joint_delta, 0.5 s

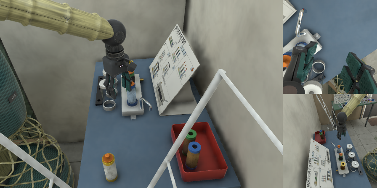R joints 148 12 34 101 -30 -61 86, 704 -39 192, 0 0 -100, -71 -71 0, 60. Torso joints 440. Camera 870 -713 721, -9 77 -63, 100 9 -3

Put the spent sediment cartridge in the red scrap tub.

R472404558430544491551500
